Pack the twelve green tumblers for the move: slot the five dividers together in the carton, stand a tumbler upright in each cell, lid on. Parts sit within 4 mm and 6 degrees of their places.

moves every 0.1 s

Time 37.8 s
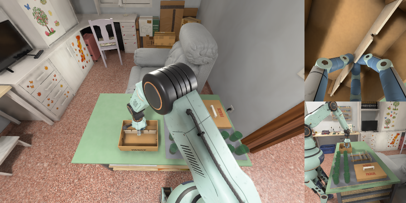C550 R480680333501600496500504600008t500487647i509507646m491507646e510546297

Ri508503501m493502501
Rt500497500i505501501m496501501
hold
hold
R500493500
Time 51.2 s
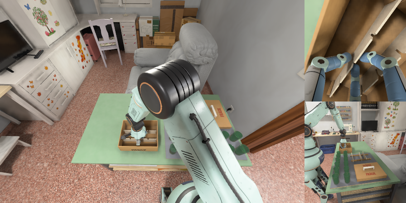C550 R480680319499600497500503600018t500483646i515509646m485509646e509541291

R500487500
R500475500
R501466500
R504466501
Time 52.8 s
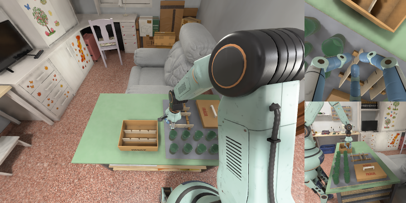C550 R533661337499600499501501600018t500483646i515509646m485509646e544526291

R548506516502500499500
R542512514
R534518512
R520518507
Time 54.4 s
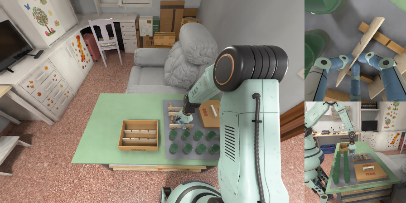C550 R553677344500600500501500600010t500488646i512507646m489507647e553538303

Rt500504500i496498500m504497500
R500500500t500504500i496498500m504497500
Rt500499500i496497500m500500499
Ri496497500
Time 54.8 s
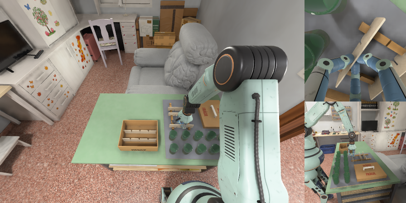C550 R553677344500600500501500600006t500488647i508505647m491506647e553538303

Ri495496499m499500499
Rt500505498i496497497m505497498
Rt500511495i490493492m512493493
R500499500t500516492i484490488m518490489
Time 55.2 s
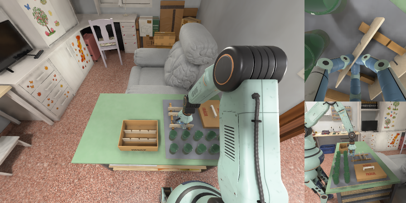C550 R553677344500600500501500600001t500490646i505504646m493504645e553538303

R500493500t500516491i483489487m518489488
R500485500t500515492
R500473500m516490489
R499462500
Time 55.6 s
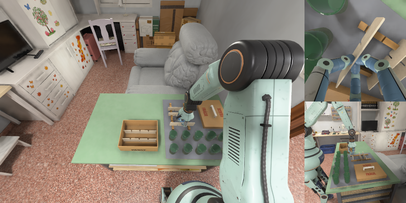C550 R553671344500600500501500600000t500490646i505504646m494504645e553533299

R493457498
R486459497499501500500
R482472497499507500500
R480487496500513500500
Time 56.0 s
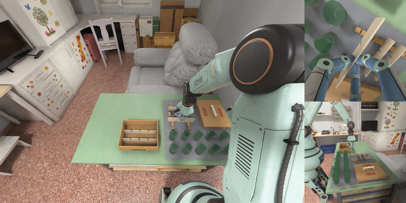C550 R547654342500600500508500600000t500490646i505504646m494504645e551524289

R475496495500517500500
R470498494499519500500
R467500493499518500500
R465500493500518500500
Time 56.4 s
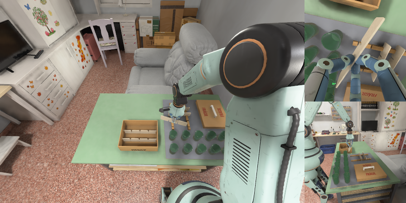C550 R533653340501600500534500594000t500490646i505504646m494504645e545523287

R465500492500518500500
R464500492500519501500
R464500493500519501500
R465500493500519500500
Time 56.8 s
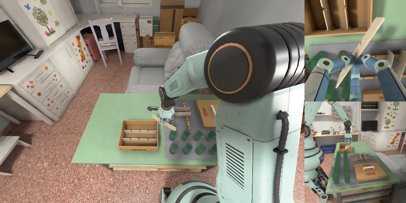C550 R520653337500600500557500582000t500490646i505504646m494504645e538523285

R465500493500518500500
R465500493500518501500
R464500492499519501500
R465500492499518500500
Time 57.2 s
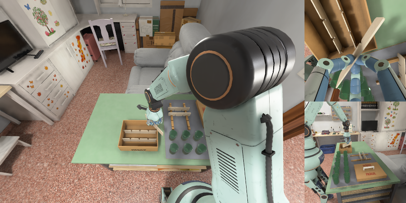C550 R502653333500600500580500560000t500490646i505504646m494504645e530524284

R465500493500518500500
R465500492500519501500
R466500492500519501500
R468501493500519500500
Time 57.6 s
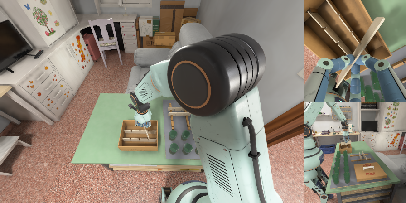C550 R488653330500600500592500539000t500490646i505504646m494504645e523526283

R473501495500518500500
R479500496500518500500
R483500496500518500500
R483501496500518501500
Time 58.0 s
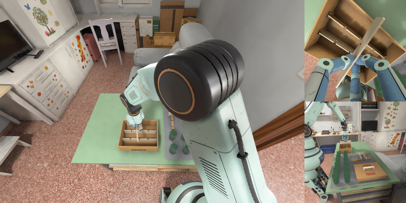C550 R477653328501600500600499509000t500490646i505504646m494504645e517528283

R476503495500512501500
R471504494500506500500
R475506495
R485506497
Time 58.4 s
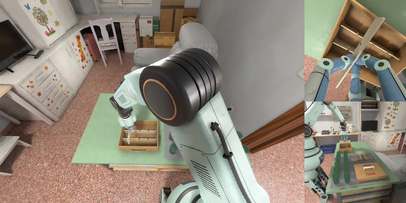C550 R467655326501600500600499500000t500490646i505504646m494504645e512531282

R494504498
R498501500500500501500
hold
hold
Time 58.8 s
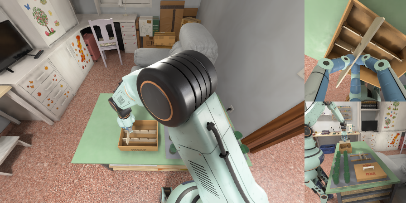C550 R466656326500600500600500500000t500490646i505504646m494504645e510532283

R501505500500501502500
R502511501501502503500
R502519501501501502500
R501525500
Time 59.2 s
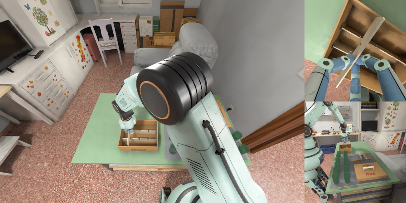C550 R466661326497600501600503498000t500490646i505504646m494504645e510534284

R500523500
R500517500
R501515500
R501517500
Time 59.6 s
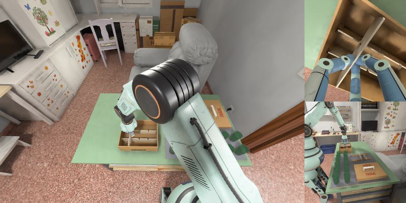C550 R466670326497600501600503498000t500490646i505504646m494504645e507539288

R500519500
R500520500
R500516500
R500511500t500511494i487492491m512492492
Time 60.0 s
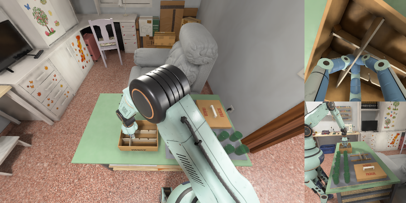C550 R466677326497600501600503499000t500490646i505504646m494504645e504544290

R500505500t500504498i496497497m504497497
R500502500t500499500i501500500m499500500
Rt500497500i503501500m497501500
Rt500497500i502501500m497501500
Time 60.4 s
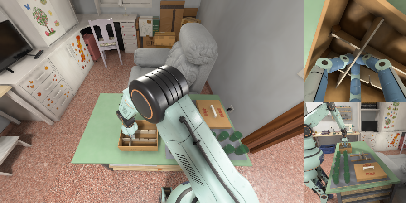C550 R466679326497600501600503499004t500487646i507505646m493505645e504545291

Ri502501500m498501500
hold
Rt500501500m497501501
Ri503501501
Rm496501501
Ri504501501m496502501
R500499500t500497500i509504501m492504502
R500494500t500496500i511505501m490504502
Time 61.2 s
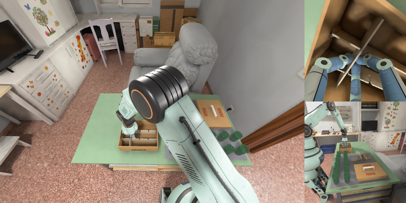C550 R466678326497600501600503499006t500487646i508506645m492506644e504545291

R500486500i511505502m489504503
R500474500i504502501m496502501
R501465500i499499500m501500500
R507468503
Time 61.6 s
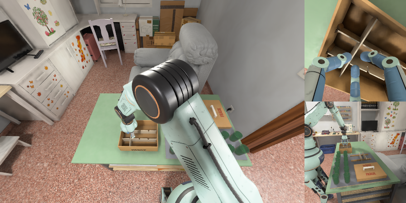C550 R467668326497600501600503498021t500483646i517510647m483510647e507538287

R514476508500499500500i498499500m502499500
R519486510500493500500
R521493511500485500500
R525497513500482500500
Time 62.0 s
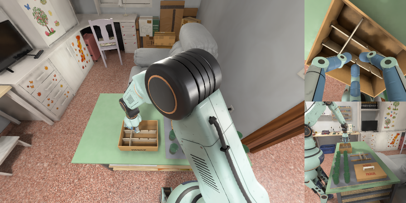C550 R474661330496600501599504510018t500483646i515509647m485509647e514533286

R530499515500482499500
R534500517500481499500
R536500518500480500500
R536500518501481500500
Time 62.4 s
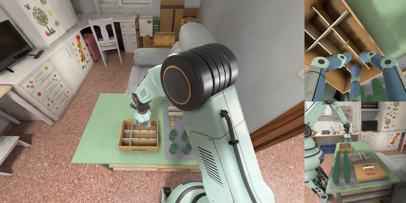C550 R488661337497600500593503538018t500483646i515509647m485509647e521532290

R536500518501481499500
R535500518501481499500
R536500519501481499500
R536500519500481499500
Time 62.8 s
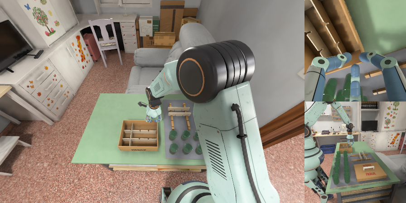C550 R504661345498600500578502562018t500483646i515509647m485509647e529532294

R536501518500481499500
R535501518501481500500
R536500518501481500500
R536500518501481499500
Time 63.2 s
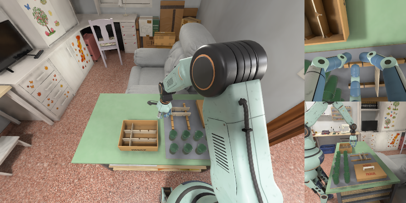C550 R520661353498600500557502582018t500483646i515509647m485509647e537533298

R536500518501481499500
R534500517500481499500
R532501516500481499500
R527501514501480499500
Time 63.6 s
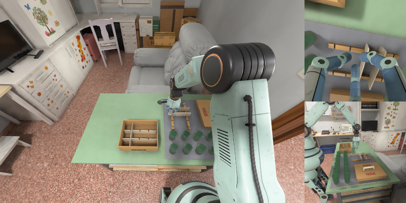C550 R535661360499600499531501595018t500483646i515509647m485509647e545536301

R521501511501481499500
R518502509501482499500
R518505508501483500500
R524511512500490500500
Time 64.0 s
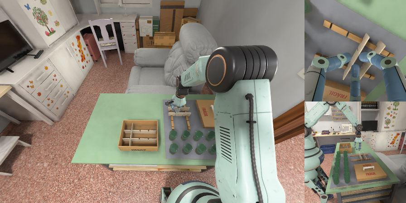C550 R544662365500600500503500600018t500483646i515509647m485509647e549538304

R528518515500497500500
R521519511
R509515504
R502508500
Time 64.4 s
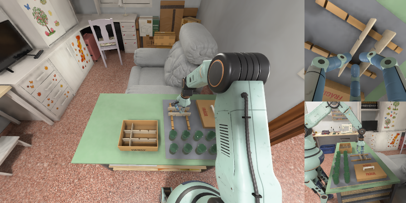C550 R553670369499600500501500600018t500483646i515509647m485509647e553545309

R500502500
hold
hold
R501503500
R501507500
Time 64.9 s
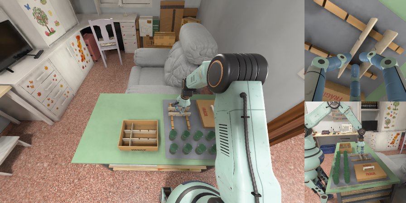C550 R553670369500600500501500600018t500483646i515509647m485509647e553545309

R501512500
R501516500t500505500i496497500m504497500
R501514500
R500509500t500505500i496497500m505497500
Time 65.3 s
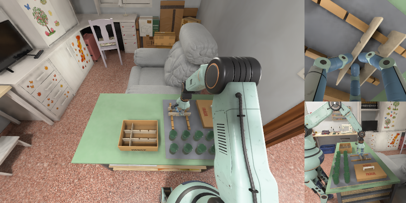C550 R553676369500600500501500600014t500486647i513508647m487508647e554549311

Rt500505500i495498500m505497500
Rt500505500i495498500m505497500
R500500500t500499500i495497500m501499500
Ri495496499
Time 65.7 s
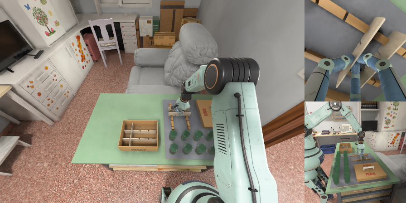C550 R553677369500600500501500600005t500489647i508506648m491506648e554549312

Rt500506498i496496497m506496497
Rt500513495i489493492m513492492
Rt500517491i483490487m519489487
Rt500517490i482488486m519488486
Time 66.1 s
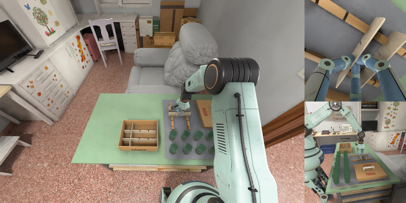C550 R553677369500600500501500600001t500491647i506505646m493505647e554549312

R500499500t500516491m518488487
R500494500
R500486500i484489488
R500472500
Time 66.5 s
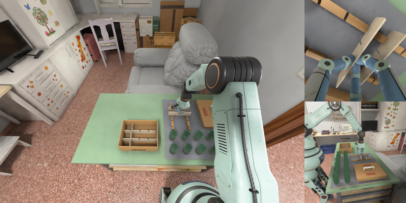C550 R553675369500600500501500600000t500491647i505505646m494505646e554547311

R499461499
R494457496
R488461493499501500500
R484472492499507500500
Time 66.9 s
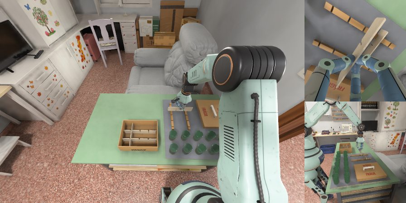C550 R552659368500600500501500600000t500491647i505505646m494505646e552537303

R483486490500514500500
R480495488500517500500
R476498486499518500500
R472500484499518500500
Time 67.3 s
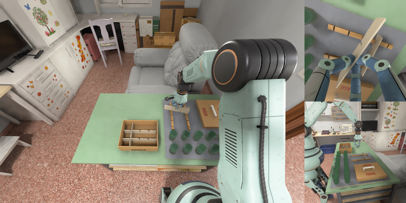C550 R542653362500600500525500597000t500491647i505505646m494505646e548532298

R471501482499518500500
R471500482500518500500
R470499483500519500500
R470500482499519500500
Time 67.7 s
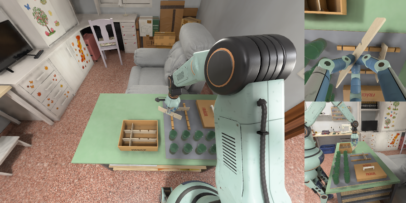C550 R529653354500600500551500586000t500491647i505505646m494505646e542529294

R471500482499518500500
R471500483500518500500
R470500482500519501500
R470500482500519501500
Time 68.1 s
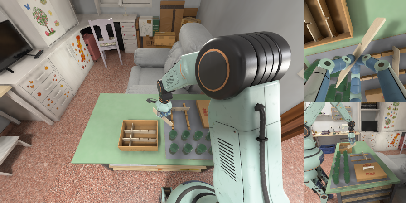C550 R518653348500600500570500571000t500491647i505505646m494505646e536527291

R470500482500519500500
R471500483499518500500
R471500483499518500500
R472500483500519500500
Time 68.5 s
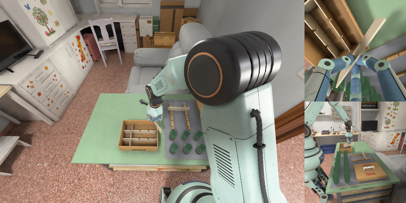C550 R503653339500600500589500545000t500491647i505505646m494505646e530527287

R475500485500518500500
R478500487500518501500t501516491i485488489m517489488
R482500490500519501500
R485500491499519500500
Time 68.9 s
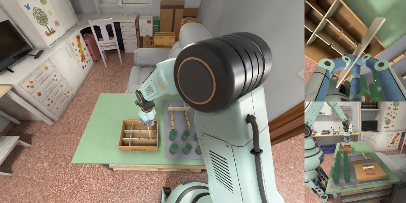C550 R493653333500600500598500519000t500491647i505505646m494505646e525526284

R486501491499517500500
R480503488500512500500
R474504485500507500500
R479505488
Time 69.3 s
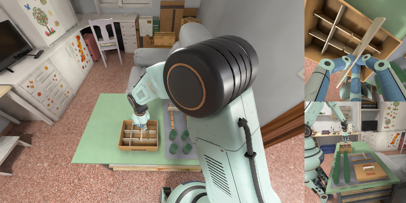C550 R484654328500600500600500500000t500491647i506505646m494505646e520527283

R487507492
R495505496
R499501499
hold
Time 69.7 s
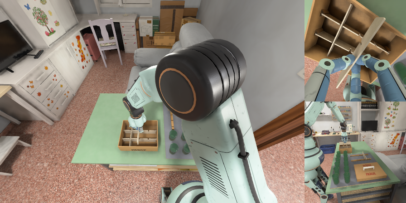C550 R481656326500600500600500500000t500491647i506505646m494505646e518528283

Rt501516491
R500501500t501516491
R500506500501501501500t501516491
R500512499502501501500t501516491
R500520499t501516491
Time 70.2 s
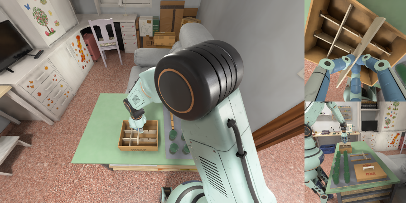C550 R481658326499600501600501499000t500491647i506505646m494505646e517529283

R500525500t501516491
R500522500t501516491
R500516500t501516491
R500515500t501516490
